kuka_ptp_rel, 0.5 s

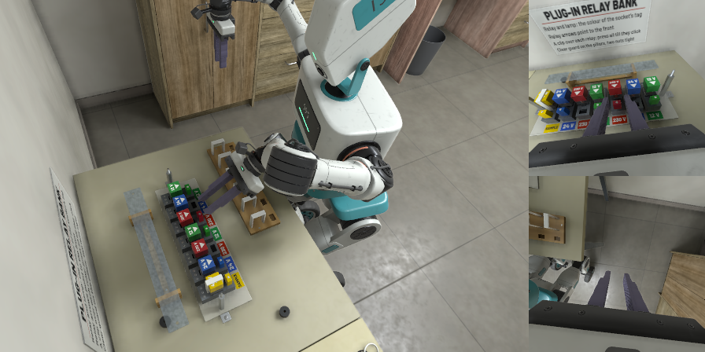R joints 150 79 -122 115 -69 110 22, 335 -390 193, 0 0 -100, 25 -97 0, 31. L joints 126 16 -126 139 -123 86 -39, 447 139 98, 77 20 -61, 26 -97 1, 36. Torso joints 216. Base. Camera 479 678 952, -20 -57 -80, -97 21 10

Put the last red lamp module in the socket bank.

R: PTP_REL {A1 -0.07, A2 -0.03, A3 -0.05, A4 0.01, A5 -0.04, A6 -0.09, A7 0.00}
L: PTP_REL {A1 0.52, A2 5.78, A3 20.80, A4 -8.63, A5 44.88, A6 -8.58, A7 -22.15}
L: GRIP(35.7)
